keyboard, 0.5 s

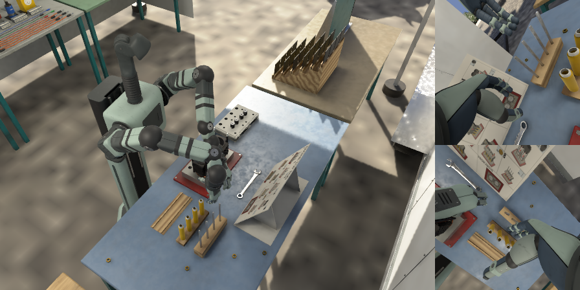R -64 1147 813, -58 60 55, 47 80 -38, 81, tips 13 -11 103, 17 89 104, 3 89 105, -10 90 102. L 3 1247 911, 0 100 0, -57 0 82, 37, tips 13 -15 104, 20 -64 105, 6 -64 106, -8 -34 56. Base. Camera 1428, -1 74 68, 100 1 0

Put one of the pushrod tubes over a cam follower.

R> a2 f1 s1 L> a1 s1 B -47 -19 -8.0
